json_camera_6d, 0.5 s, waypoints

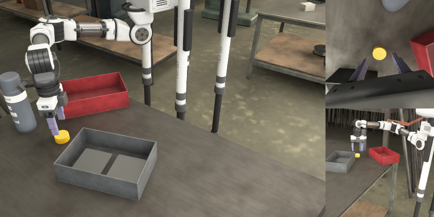R -339 49 924, 1 81 59, -5 -59 81, 69. Camera 643, -1 -81 -58
{"arm": {"position": [-0.339, 0.049, 0.924], "rotation": [-0.999, 0.038, -0.035, -0.051, -0.586, 0.808], "gripper": 0.069}}

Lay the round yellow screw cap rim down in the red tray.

{"arm": {"position": [-0.341, 0.071, 0.940], "rotation": [-0.997, 0.051, -0.057, -0.076, -0.587, 0.806], "gripper": 0.069}}
